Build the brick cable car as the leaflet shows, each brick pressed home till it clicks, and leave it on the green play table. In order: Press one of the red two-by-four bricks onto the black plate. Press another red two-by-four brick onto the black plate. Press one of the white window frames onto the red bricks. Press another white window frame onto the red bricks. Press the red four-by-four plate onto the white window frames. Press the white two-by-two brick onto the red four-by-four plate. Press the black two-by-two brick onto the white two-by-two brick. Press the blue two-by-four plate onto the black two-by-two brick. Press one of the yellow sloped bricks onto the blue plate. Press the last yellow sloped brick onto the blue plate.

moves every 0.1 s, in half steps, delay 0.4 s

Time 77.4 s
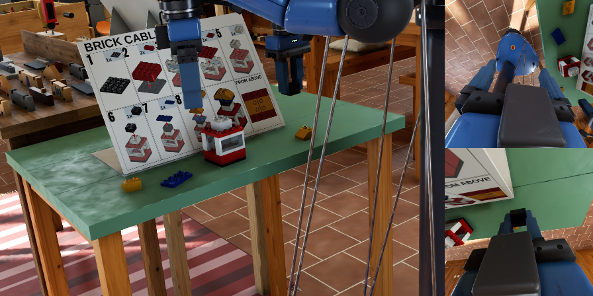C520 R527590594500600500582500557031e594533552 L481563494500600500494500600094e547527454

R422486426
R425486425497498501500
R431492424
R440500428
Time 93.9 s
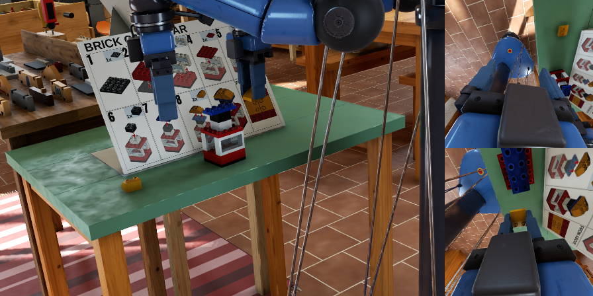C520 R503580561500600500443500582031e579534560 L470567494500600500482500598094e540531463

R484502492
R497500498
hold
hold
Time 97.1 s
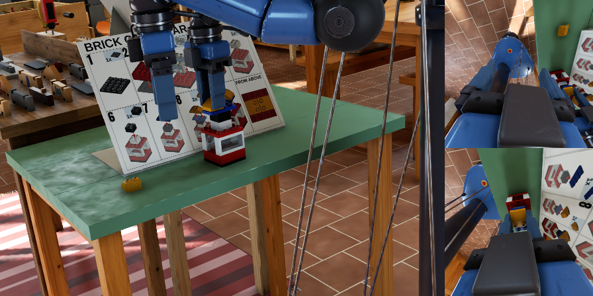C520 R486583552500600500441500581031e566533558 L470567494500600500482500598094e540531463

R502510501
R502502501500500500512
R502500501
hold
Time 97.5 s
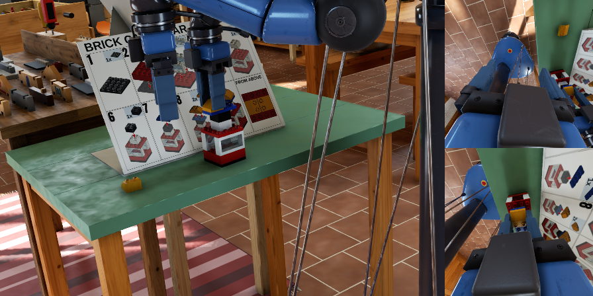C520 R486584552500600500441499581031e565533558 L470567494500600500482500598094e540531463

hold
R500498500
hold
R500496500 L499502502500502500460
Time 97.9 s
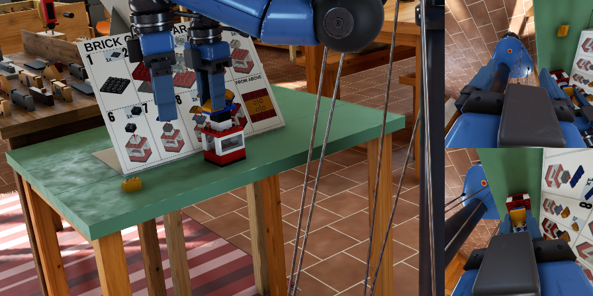C520 R486583552500600500441500581031e566533558 L470567494500600500482500598094e540531463

R500478500 L496508507500508500460
R502458501 L490518515500518500460
R512448508500504500500 L477538530500536500462
R525448520500512500500 L464554546500552500500
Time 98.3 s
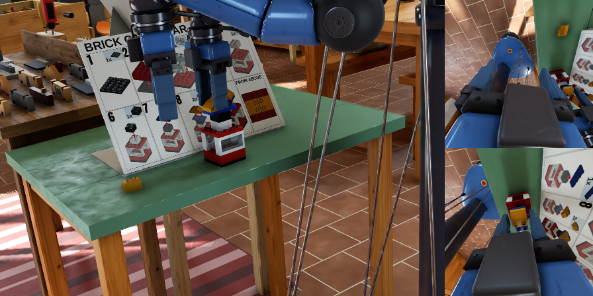C520 R486583553500600500441499581043e566533558 L470567494500600500483500599094e539531463

R551462539500522500500 L455562556500560500500
R570478557499532497500 L451568561502566501500
R582488565499536497500 L453568562502568501500
R586492565500538500500 L453568562502568501500
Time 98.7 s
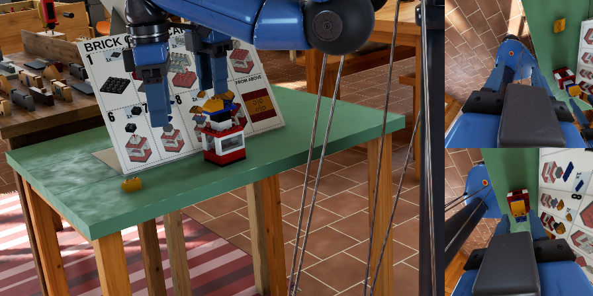C520 R489573554499600500444499583043e567533559 L465575500501600500509500600050e533532464

R587494564500538500500 L453568560499566502500
R585496564501538498500 L455564556501562503500
R585494564501536498500 L462552549502552501500
R586494565501536498500 L470542538500540500500
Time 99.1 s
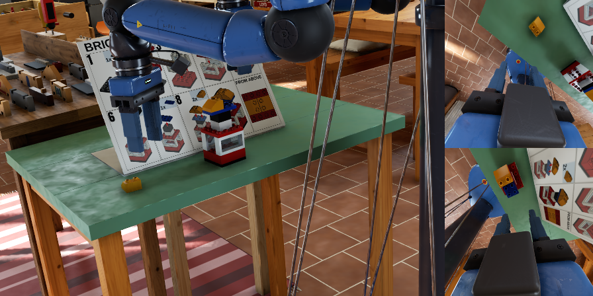C520 R504569566500600500464500593043e578534560 L455588513501600500551500586050e524534468

R586492565501538498500 L478528526502528501500
R585492564501538498500 L487516515502516501500
R581494562503536499500 L496506507500508500500
R571496555503532499500
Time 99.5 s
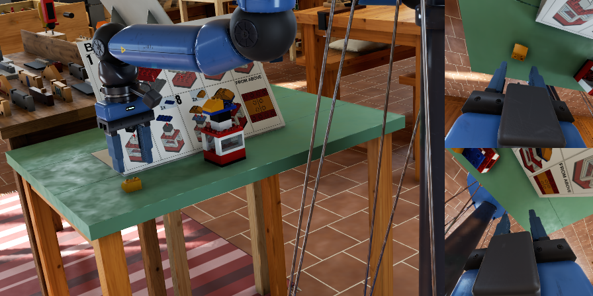C520 R523567580500600499492500600043e593533556 L446602524500600500583500556050e511534477

R552502540501522498500 L501500498
R531506526501512498500
R514506512501506498500
hold
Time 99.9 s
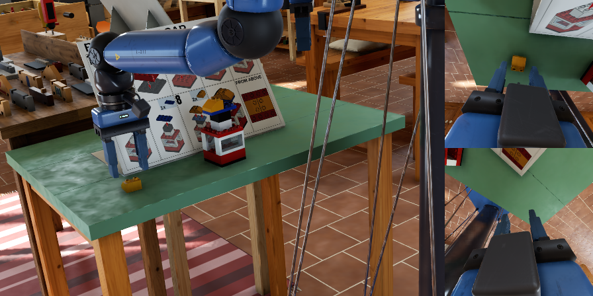C520 R541566594499600500519500598043e599531545 L444605527500600500589500546050e507534480

hold
hold
L498522499
L498540499500498500500
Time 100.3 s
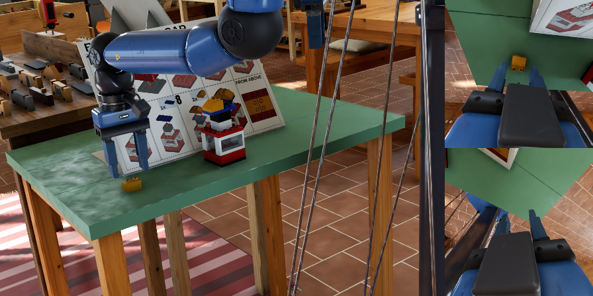C520 R547567598500600500528500596043e597531541 L444605527500600500589500546050e507534480

L497534501
L499520502
L500508500
hold
hold
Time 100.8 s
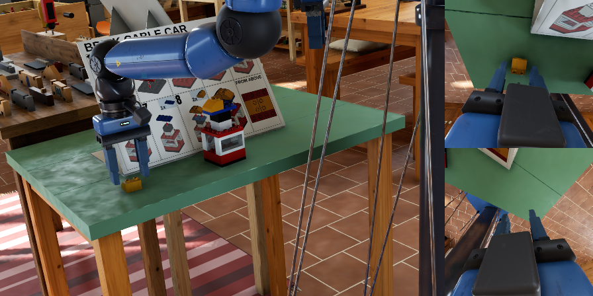C520 R547567598500600500528500596043e597531541 L444611527500600500588500547050e506533481

L500500500500500500460
L500500500500500500460
L500500500500500500460
hold
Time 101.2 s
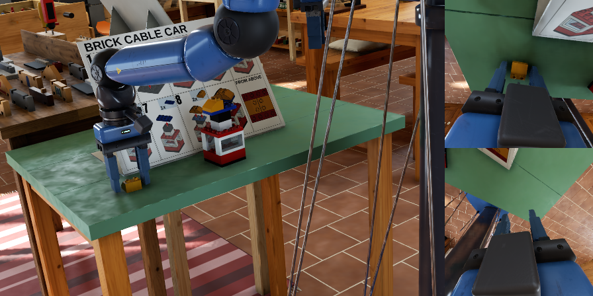C520 R547567599500600500528500596043e597531541 L443612527500600500588500547050e505533481

hold
hold
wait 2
L500500500500500500461
hold
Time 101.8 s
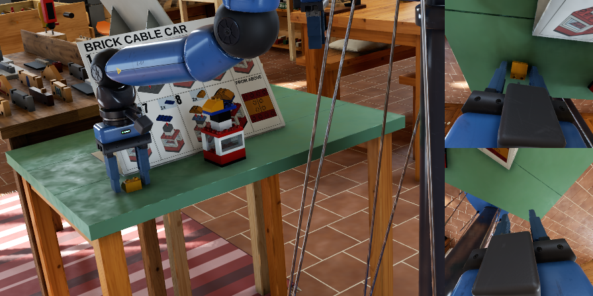C520 R547567599500600500528500596043e597531541 L443612527500600500588500547050e505533481

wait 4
L507482504500506500500
L516462508500514500500
L536444522500530500500
L557430534500546500500
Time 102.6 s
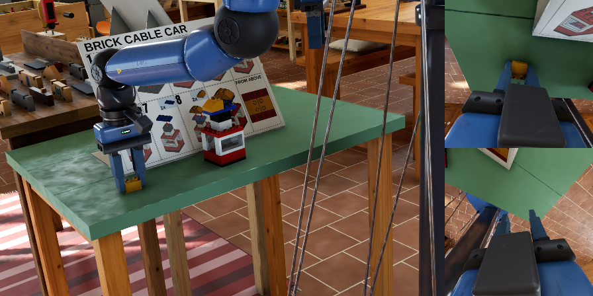C520 R547567598500600500528500596043e597531541 L443612527500600500588500547031e505533481

L569422541500554500500
L574420545500558500500
L574418545501560498500
L572420544499560497500
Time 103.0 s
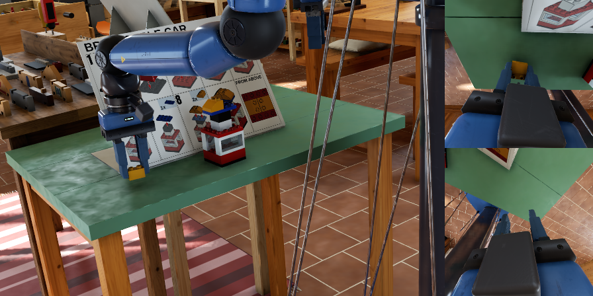C520 R546567598500600500528500596043e597531541 L449603531500600500595500531031e510534478

L570426543498560499500
L569438541500558500500
L574462545501560498500
L579486548499562497500
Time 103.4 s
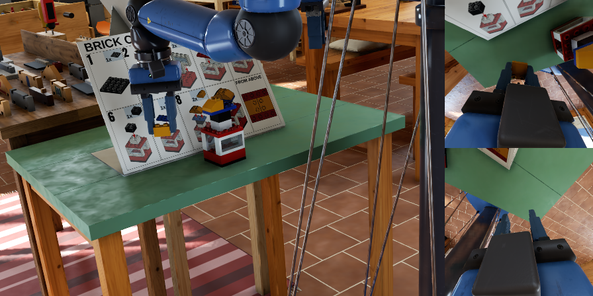C520 R547567599500600500528500596043e597531541 L465585540499600500599501487031e514534477

L572502544498558499500
L557508536501548498500
L540508527501534498500
L523504516501520498500
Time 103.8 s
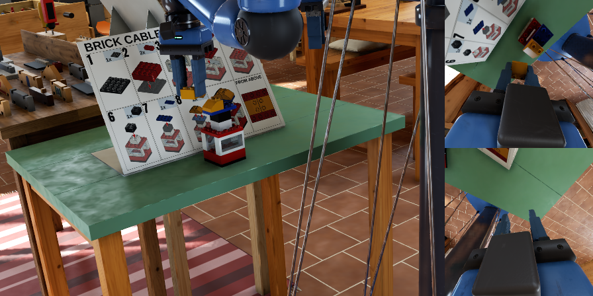C520 R547567598500600500528500596043e597531541 L481574550499600500583501445031e514534480

L511502505500510500500
hold
hold
hold
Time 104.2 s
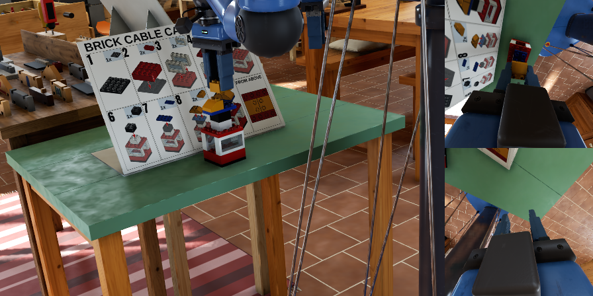C520 R547567599500600500528500596043e597531541 L492575557500600500561500421031e514534482

L500500500
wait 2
L499516502
L499530502
L497528501
L497520498
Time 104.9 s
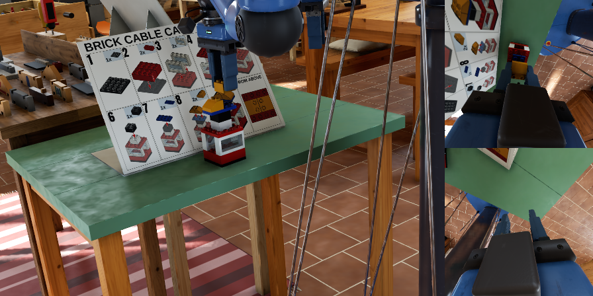C520 R547567599500600500528500596043e597531541 L493575557500600500559500419031e514534482

L498516499
L500512500
L500512500
L500516500
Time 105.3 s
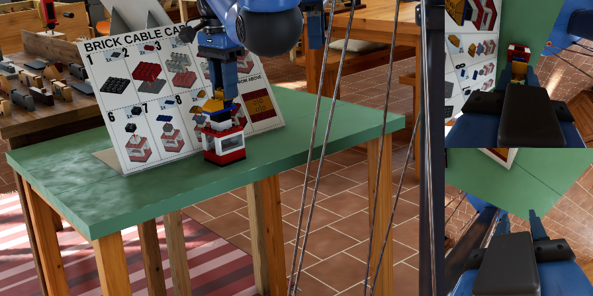C520 R547567599500600500528500596043e597531541 L493581557500600500559500420031e514534481

L500520500
L500520500
L500522500
R498500503
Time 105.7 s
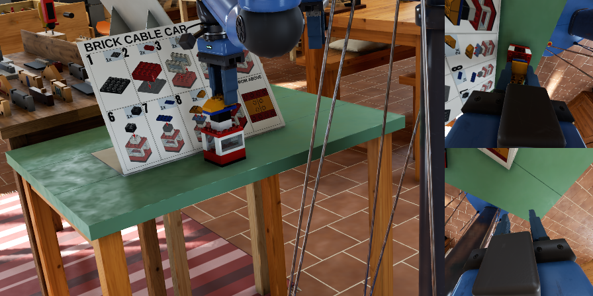C520 R547567598500600500528500596043e597531541 L493583557500600500559500420031e514534481

hold
hold
hold
L500510500500500500500
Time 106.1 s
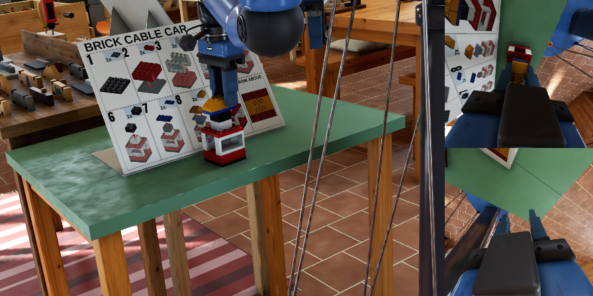C520 R547567598500600500528500596043e597531541 L493584557499600500559501420031e514534481

L500502500500500500512
L500500500
hold
hold
L501494498
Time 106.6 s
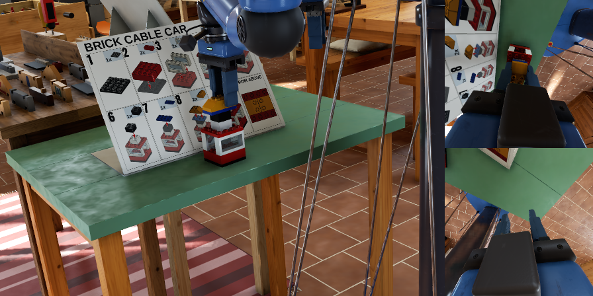C520 R547567599500600500528500596043e597531541 L493584557499600500559500420031e514534481

L501478498
L499462497
L498450492
L498446477
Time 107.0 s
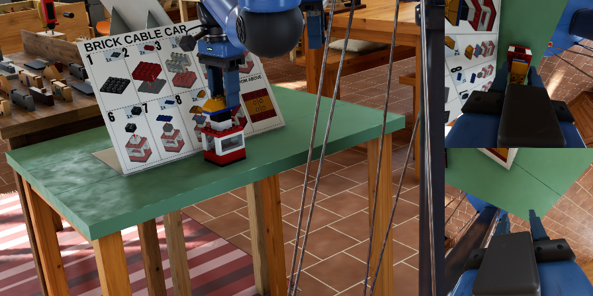C520 R547567599500600500528500596043e597531541 L493583557499600500559500420043e514534481

L495456446
L494472419
L493484403
L492488401
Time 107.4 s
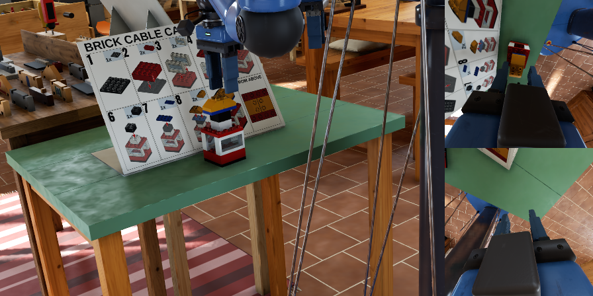C520 R547567599500600500528500596043e597531541 L493575556499600500559501420043e514534481

L493490411
L494494423
L496502449498500499500
L499510473
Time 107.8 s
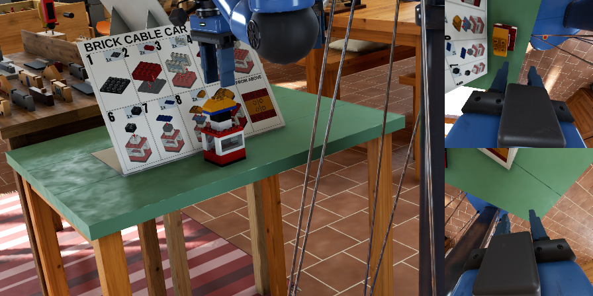C520 R547567599500600500528500596043e597531541 L491569538499600500559501420043e518534469

L501508488
hold
L498500499
hold
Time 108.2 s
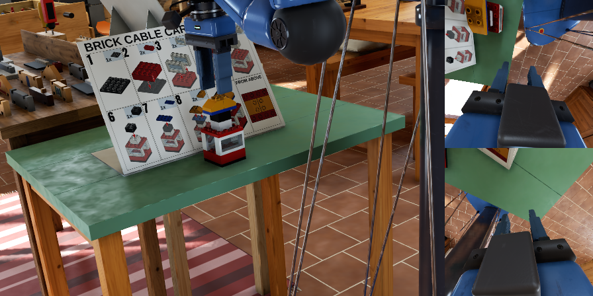C520 R547567599500600500528500596043e597531541 L490568523500600500559500419043e526532455

hold
hold
hold
hold
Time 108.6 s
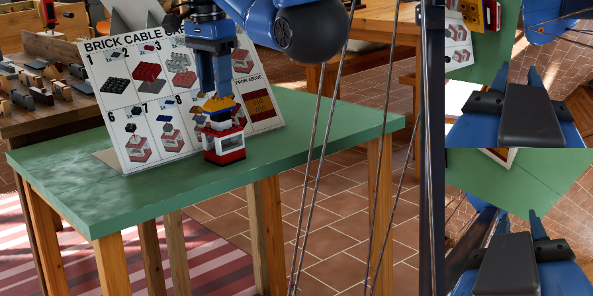C520 R547567599500600500528500596043e597531541 L490569522500600500559500420043e526532455

hold
hold
hold
hold
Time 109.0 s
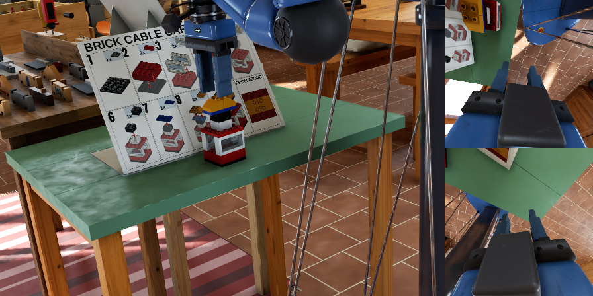C520 R547567599500600500528500596043e597531541 L490569522500600500559500420043e526532455

hold
hold
hold
hold
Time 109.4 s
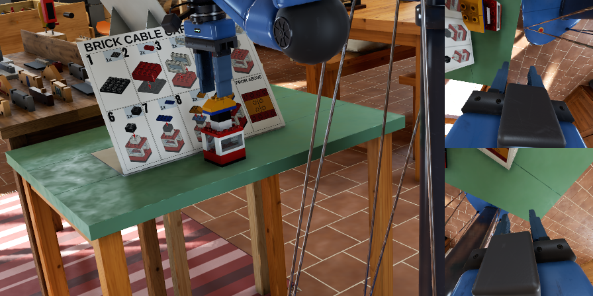C520 R547567599500600500528500596043e597531541 L490569522500600500559500420043e526532455

done
